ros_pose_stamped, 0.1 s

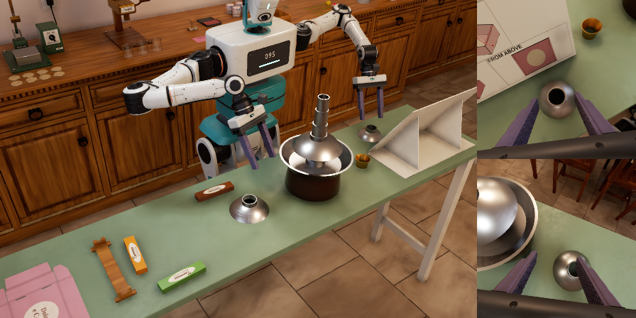R 435 -259 173, 48 10 -87, 19 -98 0, 76. L 376 375 83, 43 -20 -88, -42 -91 0, 70. Base. Camera 1307 -1021 1017, -64 49 -59, 60 80 0
right_pose: {position: {x: 0.4347, y: -0.2589, z: 0.1726}, orientation: {x: -0.963, y: -0.092, z: -0.250, w: 0.027}}
right_gripper: {position: 0.0757}
left_pose: {position: {x: 0.3758, y: 0.3754, z: 0.0832}, orientation: {x: 0.947, y: -0.208, z: 0.238, w: 0.052}}
left_gripper: {position: 0.0699}
base: {forward: 0.0000, left: 0.0000, turn_left: 0.000}

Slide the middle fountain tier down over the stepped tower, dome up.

right_pose: {position: {x: 0.4221, y: -0.2997, z: 0.1444}, orientation: {x: -0.967, y: -0.055, z: -0.247, w: 0.015}}
left_pose: {position: {x: 0.3758, y: 0.3756, z: 0.0831}, orientation: {x: 0.947, y: -0.208, z: 0.238, w: 0.051}}
base: {forward: -0.0002, left: 0.0001, turn_left: 0.000}
